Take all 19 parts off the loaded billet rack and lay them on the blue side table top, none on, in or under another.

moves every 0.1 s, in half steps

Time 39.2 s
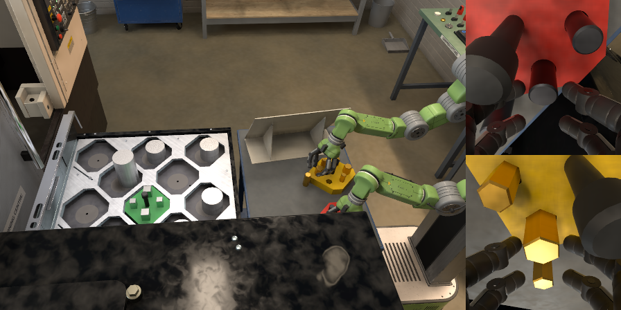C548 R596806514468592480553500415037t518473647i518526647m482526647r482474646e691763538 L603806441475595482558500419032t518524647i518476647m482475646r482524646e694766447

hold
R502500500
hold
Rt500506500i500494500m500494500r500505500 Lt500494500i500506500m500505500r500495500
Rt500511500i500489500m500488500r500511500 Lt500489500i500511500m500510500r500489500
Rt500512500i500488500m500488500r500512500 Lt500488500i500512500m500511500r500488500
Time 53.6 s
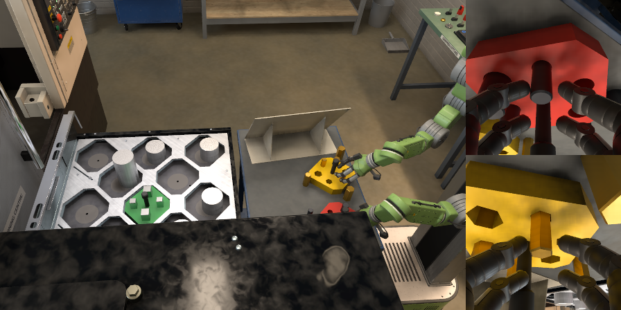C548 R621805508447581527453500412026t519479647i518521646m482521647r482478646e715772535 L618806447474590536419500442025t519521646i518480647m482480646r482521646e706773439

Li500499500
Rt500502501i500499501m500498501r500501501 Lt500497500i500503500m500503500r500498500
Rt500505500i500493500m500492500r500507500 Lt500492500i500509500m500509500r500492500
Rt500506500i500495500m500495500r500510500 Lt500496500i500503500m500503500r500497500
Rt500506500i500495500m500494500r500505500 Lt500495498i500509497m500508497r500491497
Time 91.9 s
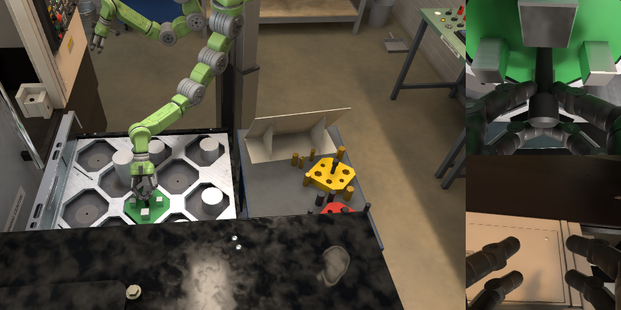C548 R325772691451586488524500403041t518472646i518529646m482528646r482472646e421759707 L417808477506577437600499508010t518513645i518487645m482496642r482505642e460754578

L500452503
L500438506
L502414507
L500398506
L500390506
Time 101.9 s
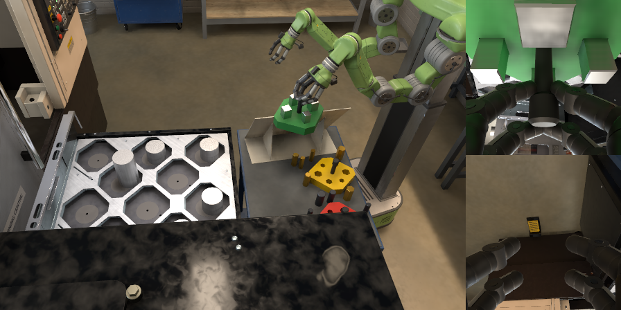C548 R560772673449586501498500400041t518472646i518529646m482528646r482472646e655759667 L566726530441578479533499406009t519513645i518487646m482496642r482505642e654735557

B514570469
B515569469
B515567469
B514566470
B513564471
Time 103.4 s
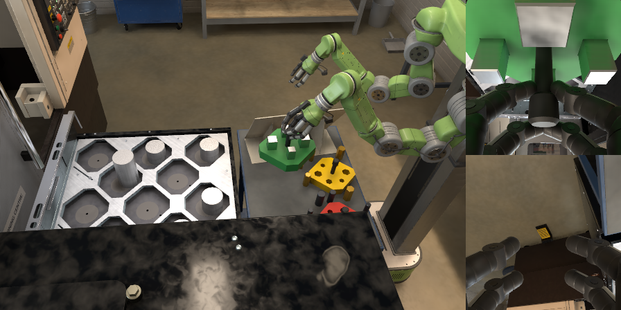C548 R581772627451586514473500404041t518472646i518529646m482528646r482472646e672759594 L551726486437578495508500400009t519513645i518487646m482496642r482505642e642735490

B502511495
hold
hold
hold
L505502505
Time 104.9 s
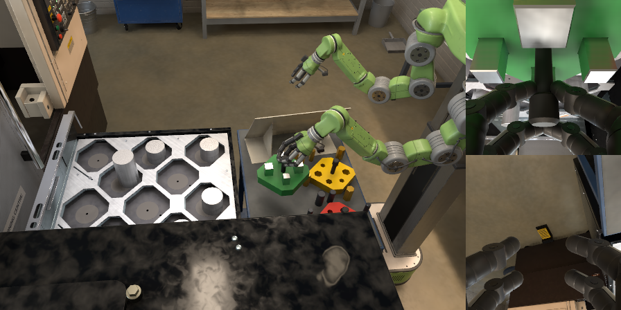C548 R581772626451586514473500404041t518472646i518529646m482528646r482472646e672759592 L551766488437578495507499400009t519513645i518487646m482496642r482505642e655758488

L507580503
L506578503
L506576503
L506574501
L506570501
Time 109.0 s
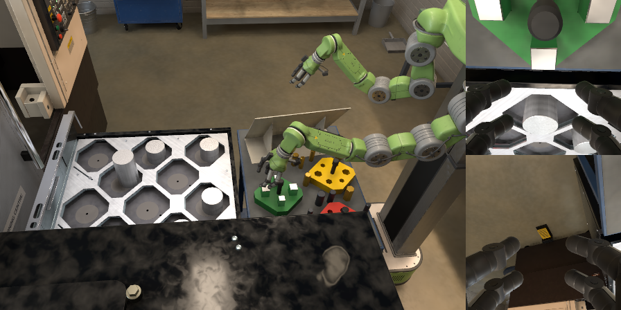C548 R581772626451586514473500404041t518472646i518529646m482528646r482472646e672759592 L536790488462593497508500400058t519536647i518463647m482463646r482537646e636748487

L500530500t500495500i500505500m500505500r500495500
L500558498t500495500i500505500
L500568498t500494500i500505500m500505500r500495500
L500562498t500495500i500506500m500505500r500495500
L502542500t500499499i500502499m500501500r500499500
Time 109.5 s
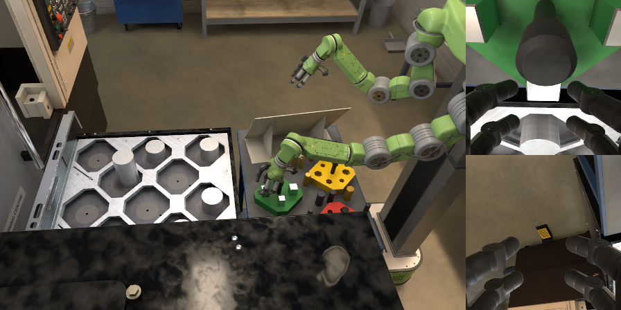C548 R581772626451586514473500404041t518472646i518529646m482528646r482472646e672759592 L536805488463593497508500400042t519528647i518470647m482470646r482530646e636751487

L502518500t500492498i500512497m500511498r500489498
Lt500499500i500502500m500502500r500498500
Lt500495499i500507499m500507499r500493499
L502498498t500503501i500497501m500497501r500503501
hold
Lr500503501
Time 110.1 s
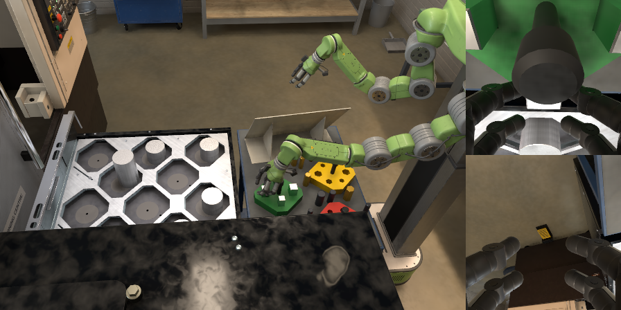C548 R581772626451586514473500404041t518472646i518529646m482528646r482472646e672759592 L536806488462593497508500400036t519526646i518474646m482474646r482526646e637752487

hold
L502498498
L500498498
hold
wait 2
Lt500494500i500505500m500505500r500494500
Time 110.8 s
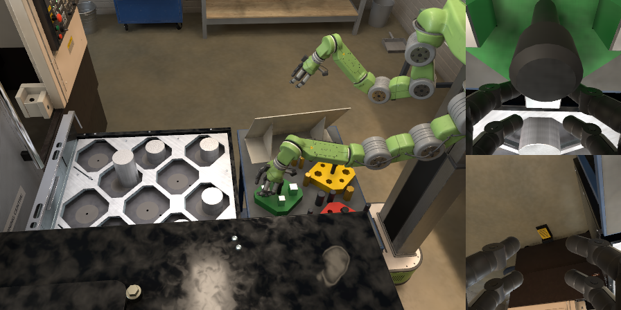C548 R581772626451586514473500404041t518472646i518529646m482528646r482472646e672759592 L535806488462593497508500400038t519527647i518473646m482473647r482527647e636751487

Lt500489500i500511500m500511500r500488500
Lt500488500i500511500m500512500r500488500
Lt500493500i500505500m500512500r500488500
Lt500495498i500507498m500503499r500496498
L502500498t500489495i500517494m500509495r500490495
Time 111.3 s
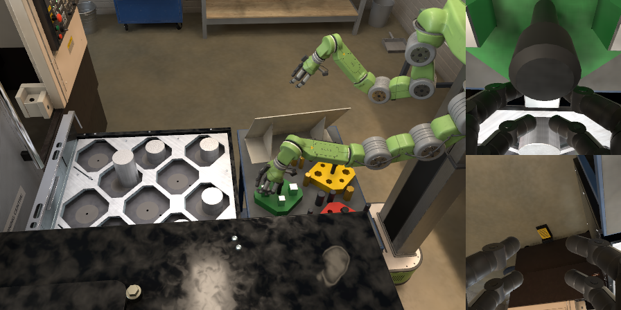C548 R581772626451586514473500404041t518472646i518529646m482528646r482472646e672759592 L535806487462593497508500400028t519521648i518477648m482486646r482513646e636751487

Lt500483492i500526489m500516491r500483490
Lt500481492i500527488m500517491r500483491
L504490499t500480492i500529488m500513494r500487494
L504474499r500489495
L502446500i500528488
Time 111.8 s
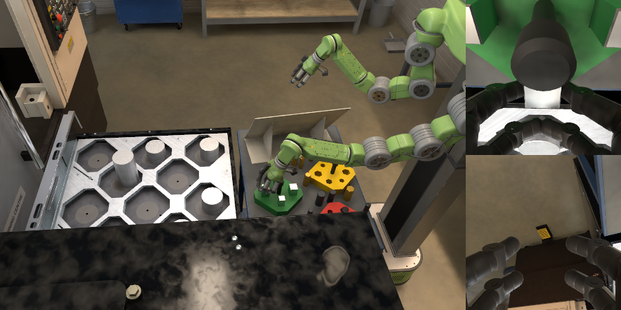C548 R581772626451586514473500404041t518472646i518529646m482528646r482472646e672759592 L536803487462593497508500400026t519520647i518478647m482494642r482505642e637751487

L502418500
L512410510
L529422530
L547448552
L559474566
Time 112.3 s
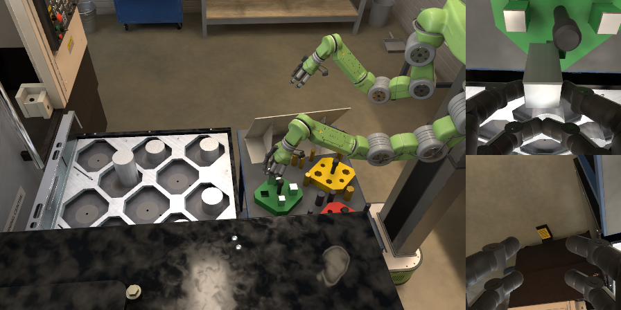C548 R581772626451586514473500404041t518472646i518529646m482528646r482472646e672759592 L542785495462592497508500400026t519520647i518478647m482494642r482505642e639749490

L566492573
L569498576
L569502576
L567504576
L555526563500502498500
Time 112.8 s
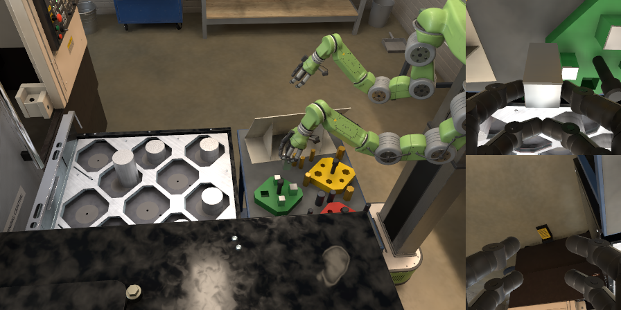C548 R581772626451586514473500404041t518472646i518529646m482528646r482472646e672759592 L560786515462592497508500400026t519520647i518478647m482494642r482505642e652756497

L537560540
L521582520
L509584506
L504568501
L504546499
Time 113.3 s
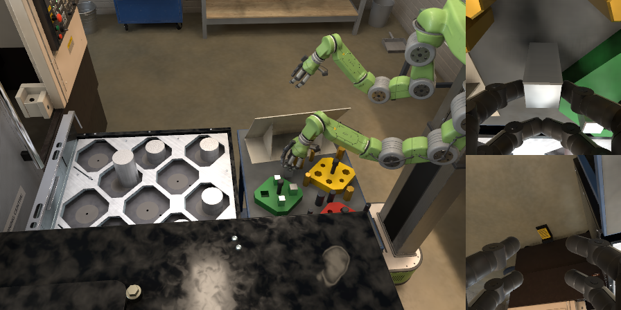C548 R581772626451586514473500404041t518472646i518529646m482528646r482472646e672759592 L563805519463593497507500400026t519520647i518478647m482494642r482505642e658763498

L504520499
L504506499
hold
hold
hold
L500500498t500490497i500515496m500506498r500495498
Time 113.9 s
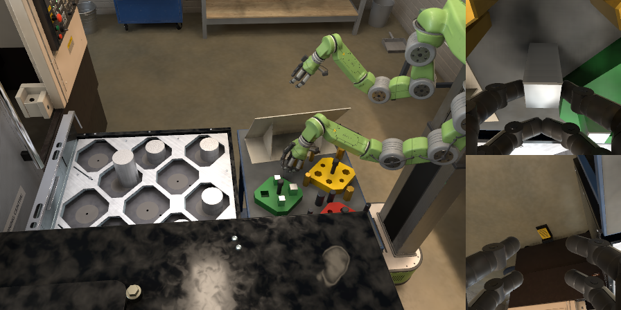C548 R581772626451586514473500404041t518472646i518529646m482528646r482472646e672759592 L563807519462593497507500400026t519520647i518478647m482494642r482505642e659764498

Lt500499500i500501500m500501500r500499500
L502500498t500501500i500499500m500499500r500501500
Lt500501500i500499500m500499500r500501500
Lt500502499i500498499m500498499r500502499
L502496498t500502500i500498500m500497500r500503500
L502482498t500508499i500492499m500486502r500515502
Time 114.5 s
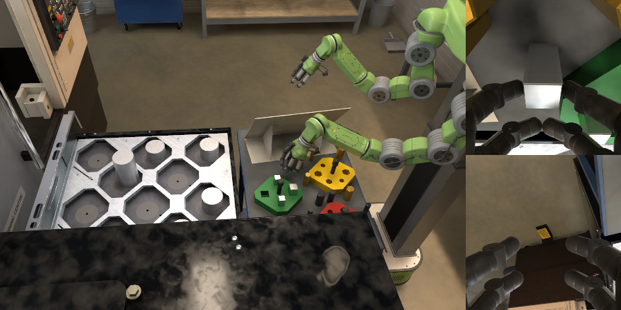C548 R581772626451586514473500404041t518472646i518529646m482528646r482472646e672759592 L563807519463593497507500400032t519523647i518475647m482491642r482508642e659764498

L503464494t500512500i500488500m500479504r500523504
L504444480t500514500i500486500m500476504r500525504e493492497
L505432462t500508500i500492500m500482502r500518502e492488490
L506446436i500497500r500510501e498492479
L506464412r500505500e502498470
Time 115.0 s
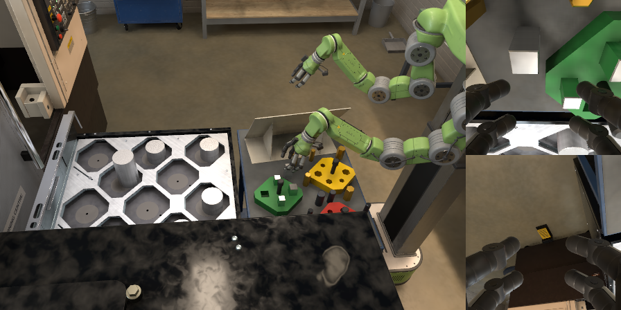C548 R581772627451586514473500404041t518472646i518529646m482528646r482472646e672759592 L564794511462592497507500400060t519537647i518462647m482465646r482535646e658762495

L510478402498498500500i500501500m500498500
L509480406
L507484428
L505490452
L502494476
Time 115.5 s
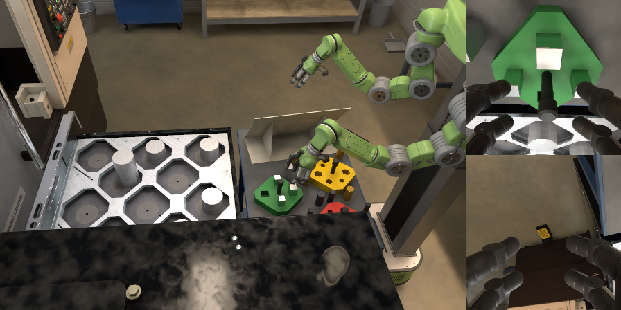C548 R581772626451586514473500404041t518472646i518529646m482528646r482472646e672759592 L565790491462592496508499400059t519537647i518462647m482463646r482537646e660762488

hold
hold
hold
L500530500t500497500i500503500m500503500r500497500
L498562498t500495500i500509500m500505500r500495500
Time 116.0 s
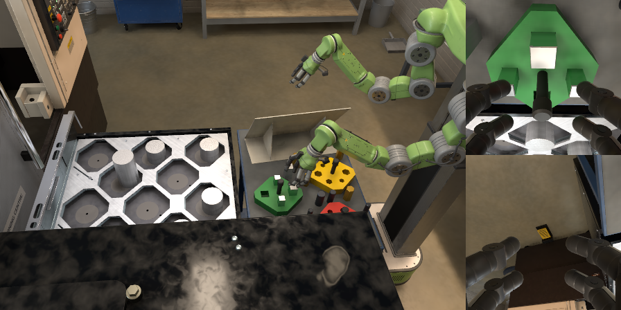C548 R581772626451586514473500404041t518472646i518529646m482528646r482472646e672759592 L565792490462592496508499400058t519537647i518463647m482463646r482537646e660763488

L498572498i500505500
L500562498t500495500i500505500m500505500r500495500
L502542500t500495500i500505500m500505500r500495500
L502520500t500495500m500505500
Li500504499r500497500
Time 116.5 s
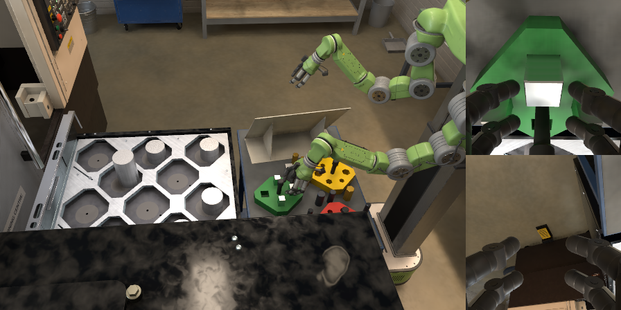C548 R581772626451586514473500404041t518472646i518529646m482528646r482472646e672759592 L564806490462593496508499400041t519529647i518471647m482471646r482530646e662767487

Lt500492498i500512497m500512498r500488498
Lt500498500i500503500m500502500r500498500
Lt500501500i500498500m500499500
L502500498t500500501i500497501m500499501r500501501
Lt500493500m500507500r500494500
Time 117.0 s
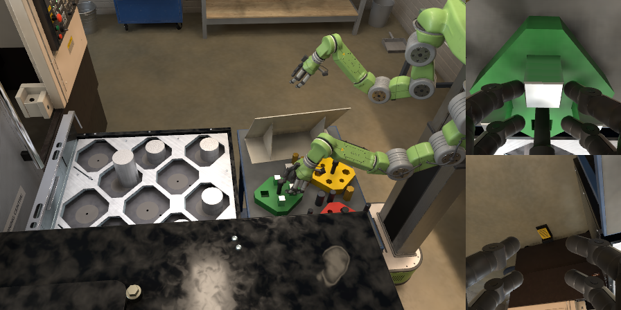C548 R581772626451586514473500404041t518472646i518529646m482528646r482472646e672759592 L564806490462592496508499400035t519526646i518474646m482475646r482526646e663767487

Lt500488500m500511500r500489500
Lt500488500m500511500r500489500
Lt500499500i500502500m500505500r500494500
Lt500494497i500514497m500507497r500493497
Lt500488494i500524492m500514493r500486493
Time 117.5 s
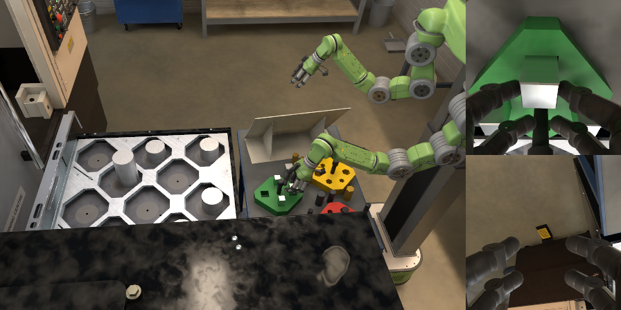C548 R581772626451586514473500404041t518472646i518529646m482528646r482472646e672759592 L564806490462592496508499400028t519519647i518474647m482486646r482514646e663767487

Lt500483492i500526489m500518490r500482490
L502496500i500524490m500513493r500487493
L502484498t500480492i500526490m500512495r500489495
L502466498502500500500
L502438498
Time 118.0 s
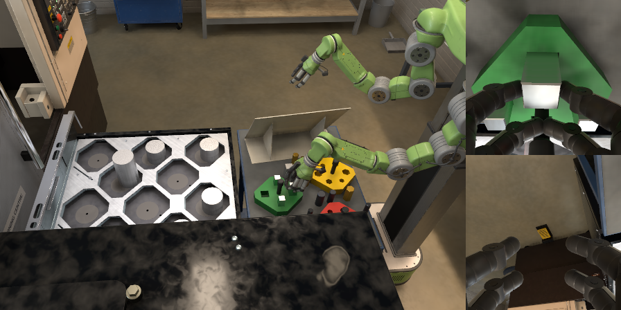C548 R581772626451586514473500404041t518472646i518529646m482528646r482472646e672759592 L564803490462592496508499400026t519518647i518476646m482495642r482506642e662766487

L502412498
L504412478500508500500
L505430450500520500500
L508458426500528498500
L509482410500534498500
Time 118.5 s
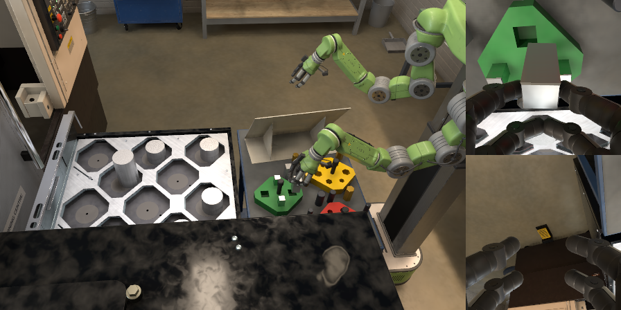C548 R581772627451586513473500404041t518472646i518529646m482528646r482472646e672759592 L565785481462592501496500400026t519518647i518476646m482495642r482506642e659760483

L508498404500536500500
L509508408500536500500
L509534430500532500500
L508564459498528500500
L505582485498522500500
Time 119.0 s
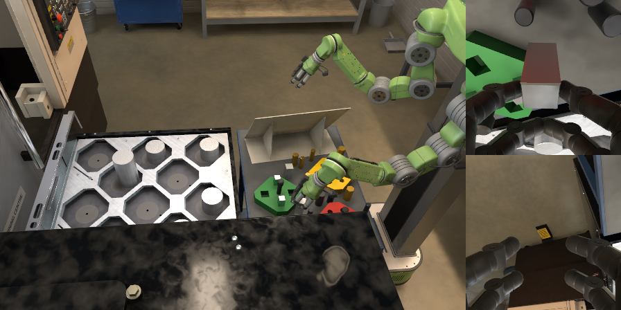C548 R581772626451586514473500404041t518472646i518529646m482528646r482472646e672759592 L566793461465593513465500406026t519518647i518476646m482495642r482506642e658761473

L502580498500518502500
L504562501500510502500
L504540501498504500500
L504518503
hold
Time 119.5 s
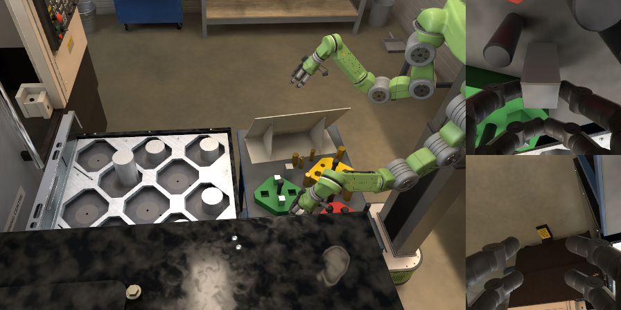C548 R581772626451586514473500404041t518472646i518529646m482528646r482472646e672759592 L566807461466593516457500410026t519518647i518476646m482495642r482506642e660766473

L502498500500500502500
hold
hold
Lt499484493i500523492m500509495r500490495
L502500500t500493497i500510497m500504498r500496498
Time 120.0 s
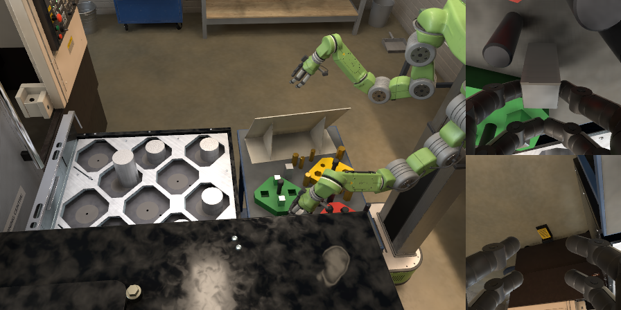C548 R581772626451586514473500404041t518472646i518529646m482528646r482472646e672759592 L566807461465593516457499410026t519518647i518476646m482495642r482506642e660766473

L502502500t500501500i500499500m500499500r500501500
hold
Lt500501500i500498500m500498500r500502500
L504498501t500502500i500498500m500498500r500502500
L504494503500506500500t500504500i500496500m500495501r500505501
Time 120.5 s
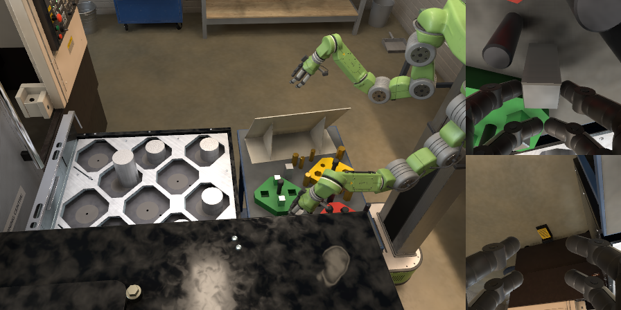C548 R581772626451586514473500404041t518472646i518529646m482528646r482472646e672759592 L566807461466593516456499410032t519522647i518473647m482492642r482509642e660766473

L504488503500514500500t500510500i500491500m500482503r500516503
L502478500500524500500t500517499i500486500m500476504r500523504
L502472502500530500500t500513499i500487500m500476503r500523503
L499470508502534500500i500492500
L496474511500536500500t500501500i500499500m500491500r500508500
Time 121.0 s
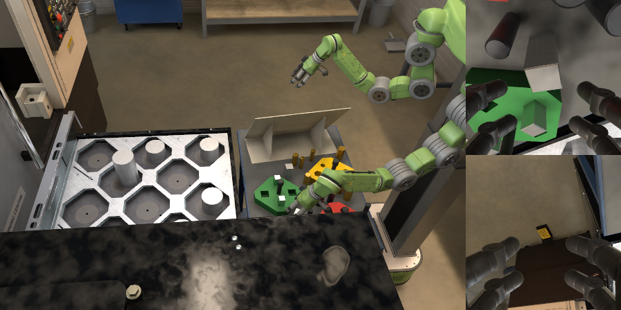C548 R581772626451586514473500404041t518472646i518529646m482528646r482472646e672759592 L566802463471592524435499424063t519538646i518459647m482466647r482535646e657763471

L487476516500536500500i500502500r500504500
L483480523500536498500i500503500
L481480527500538498500
L481478527500536500500i500502500
L481478527500536502500
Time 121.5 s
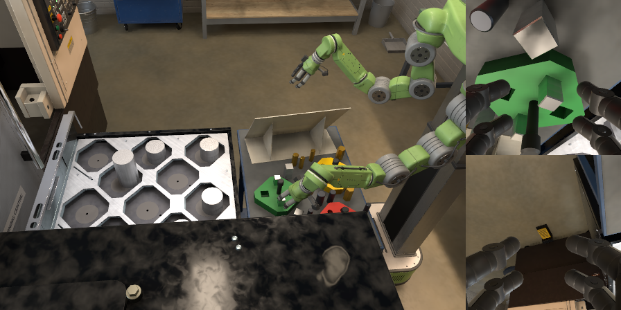C548 R581772626451586514473500404041t518472646i518529646m482528646r482472646e672759592 L561797469481593532414500450060t519538646i518462647m482463646r482537646e647756470

L481478527500536500500
L481478525500536500500
L481480525500536500500
L481480525502536500500
L481480523500532500500
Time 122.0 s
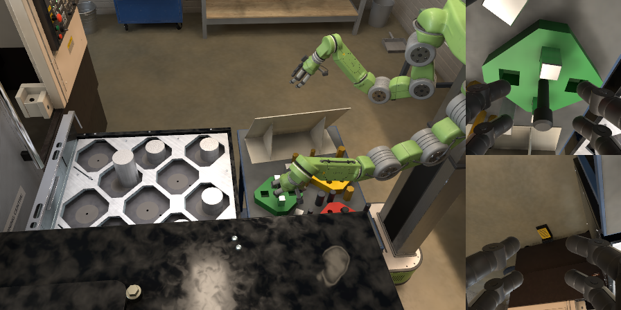C548 R581772626451586514473500404041t518472646i518529646m482528646r482472646e672759592 L556792476493592537402500481059t519538646i518462647m482463646r482537646e636746470

L486484518500526502500
L493488513500518502500
L499492506
L502496502500502500500
hold
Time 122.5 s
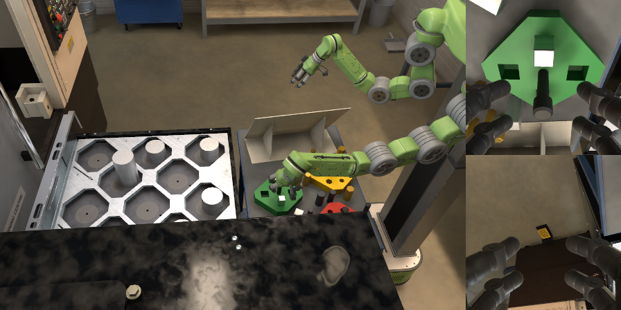C548 R581772626451586514473500404041t518472646i518529646m482528646r482472646e672759592 L554790479497593538400500493059t519538646i518462647m482463646r482537646e632741471

hold
L502530500t500497500i500503500m500503500r500497500
L500562502t500492500i500509500m500508500r500492500
L500572502t500488500i500512500m500512500r500488500
L500562502t500495500i500504500m500504500r500496500
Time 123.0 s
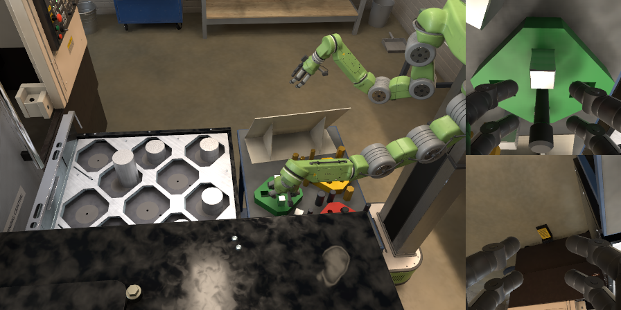C548 R581772626451586514473500404041t518472646i518529646m482528646r482472646e672759592 L554802479497592538400500493042t519529647i518471647m482471646r482529646e631744471

L502542500500500502500t500495499i500508498m500508499r500492499
L504520501t500498500i500503500m500502500r500498500
Li500504500m500503500r500497500
Lt500491498i500512497m500512497r500488497
Lt499500500i500501500m500500501r500499500
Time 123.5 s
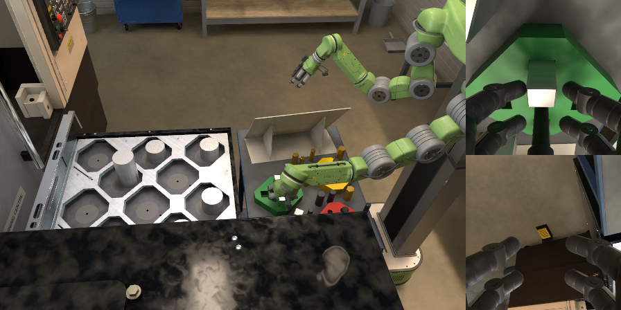C548 R581772626451586514473500404041t518472646i518529646m482528646r482472646e672759592 L554806479497593538400500493026t519522645i518479645m482479645r482521645e632746471

Lt500494499i500509498m500509498r500491498
Lt500501502i500497502m500498502r500502502
Lt500495501m500505501r500496501
Lt500491501m500508501r500492501
Lt500497499i500505499m500504499r500496499
